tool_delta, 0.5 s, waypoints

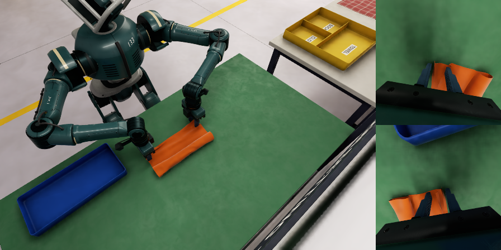R -196 881 456, 1 100 0, -61 1 79, 34. L 8 881 627, 1 100 0, 61 -1 -80, 34. Base. Camera 1755, -2 82 57, 100 2 0

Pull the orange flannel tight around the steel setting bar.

R500490502500501500466 L500509503501500500466 B500500500
